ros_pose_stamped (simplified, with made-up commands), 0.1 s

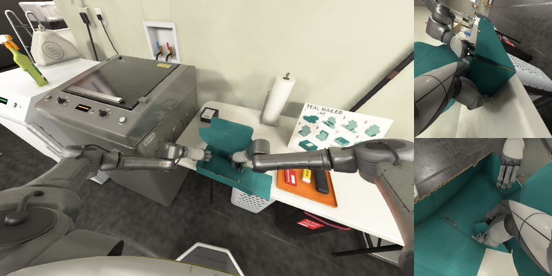R 594 -90 764, 9 -26 -96, 24 94 -23, 0, tips 17 41 134, 23 57 131, 4 51 125, -13 125 128. L 626 132 765, 55 -20 -81, 5 98 -21, 10, tips 17 -42 133, 24 -69 134, 7 -69 134, -11 -73 131. Base. Head 11 46. Camera 134 17 1467, 68 13 -72, 19 -98 0
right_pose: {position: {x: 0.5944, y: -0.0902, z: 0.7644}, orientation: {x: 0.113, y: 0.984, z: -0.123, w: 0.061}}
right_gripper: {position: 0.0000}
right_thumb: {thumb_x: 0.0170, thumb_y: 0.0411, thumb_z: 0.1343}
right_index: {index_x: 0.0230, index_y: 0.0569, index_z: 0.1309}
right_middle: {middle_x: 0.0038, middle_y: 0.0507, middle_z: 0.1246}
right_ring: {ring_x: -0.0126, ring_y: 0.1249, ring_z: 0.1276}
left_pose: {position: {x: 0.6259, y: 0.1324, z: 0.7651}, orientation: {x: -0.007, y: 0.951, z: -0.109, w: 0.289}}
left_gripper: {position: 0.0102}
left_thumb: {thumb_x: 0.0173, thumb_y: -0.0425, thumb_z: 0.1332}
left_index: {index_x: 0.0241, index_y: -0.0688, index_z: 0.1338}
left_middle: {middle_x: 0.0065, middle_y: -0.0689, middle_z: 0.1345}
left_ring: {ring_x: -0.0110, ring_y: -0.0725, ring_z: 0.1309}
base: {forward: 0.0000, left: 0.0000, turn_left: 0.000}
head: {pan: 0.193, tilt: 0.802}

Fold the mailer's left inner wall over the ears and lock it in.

right_pose: {position: {x: 0.5928, y: -0.0894, z: 0.7608}, orientation: {x: 0.110, y: 0.984, z: -0.124, w: 0.058}}
right_thumb: {thumb_x: 0.0226, thumb_y: 0.0692, thumb_z: 0.1218}
right_index: {index_x: 0.0226, index_y: 0.0480, index_z: 0.1264}
right_middle: {middle_x: 0.0056, middle_y: 0.0453, middle_z: 0.1212}
right_ring: {ring_x: -0.0115, ring_y: 0.1226, ring_z: 0.1284}
left_pose: {position: {x: 0.6241, y: 0.1263, z: 0.7615}, orientation: {x: -0.005, y: 0.930, z: -0.103, w: 0.353}}
left_gripper: {position: 0.0000}
left_thumb: {thumb_x: 0.0183, thumb_y: -0.0545, thumb_z: 0.1292}
left_index: {index_x: 0.0241, index_y: -0.0697, index_z: 0.1338}
left_middle: {middle_x: 0.0065, middle_y: -0.0679, middle_z: 0.1344}
left_ring: {ring_x: -0.0111, ring_y: -0.0709, ring_z: 0.1304}
base: {forward: 0.0001, left: 0.0000, turn_left: 0.000}
